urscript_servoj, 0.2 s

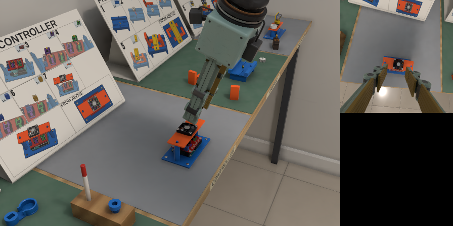R joints 19 47 91 6 22 -25, 945 -301 147, 33 -7 -94, -1 -100 7, 54. Torso joints 197. Camera 661 365 587, 40 -74 -54, -88 -47 -1
servoj([0.3325, 0.8174, 1.5967, 0.1108, 0.3884, -0.4347])
rq_move(177)
set_torso([0.197])

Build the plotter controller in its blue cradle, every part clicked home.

servoj([0.3202, 0.7513, 1.6412, 0.0149, 0.4201, -0.3350])
